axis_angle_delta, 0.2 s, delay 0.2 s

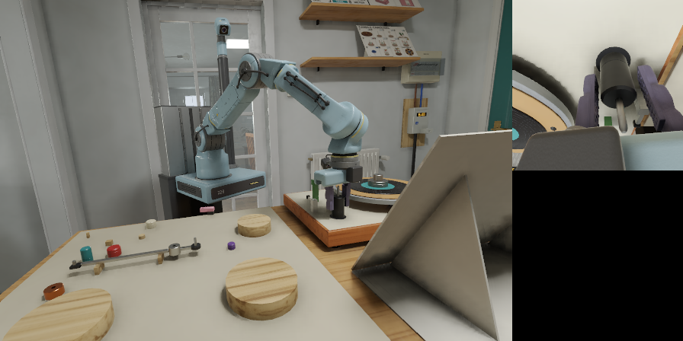R 690 -12 86, 0 0 -100, -31 -95 0, 39. Base. Camera 968 -548 287, -73 65 -19, 67 74 -5

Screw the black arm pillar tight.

position: -1.7 -0.1 0.0; rotation: 0.00 0.00 1.00 54.0
base: 0.0 0.0 0.0
